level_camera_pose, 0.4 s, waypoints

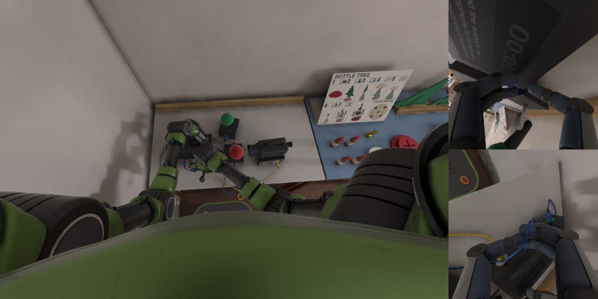R -143 887 248, -57 82 6, -80 -57 18, 0, tips 0 -1 128, 12 3 131, -12 2 130. L -103 908 442, 54 84 2, -37 22 90, 14, tips 0 16 129, 12 -15 130, -12 -15 131. Base. Camera 984, 0 93 37, 100 0 0
R464722312443582506420443518000t500500500i500500500m500500500 L474727361554584502463522590014t500500500i500500500m500500500 B500500500

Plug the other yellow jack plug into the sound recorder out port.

R464723309442581506421442517000t500511493i500490493m500491494 L475730360554584500463523590033t500519507i500500501 B500499500
